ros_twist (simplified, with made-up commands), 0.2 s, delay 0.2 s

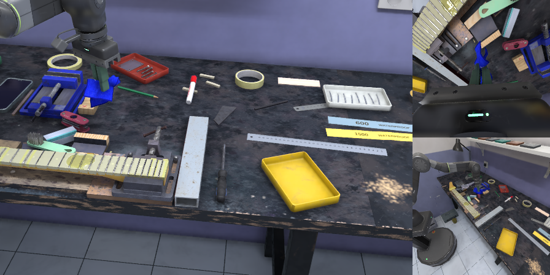R 730 123 180, 9 -3 -100, 9 100 -3, 3. Camera -52 -660 785, 70 43 -57, 55 -84 4

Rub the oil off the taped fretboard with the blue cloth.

twist: {linear: {x: -0.210, y: -0.104, z: -0.013}, angular: {x: 0.05, y: 0.09, z: 0.65}}
gripper: {position: 0.004}
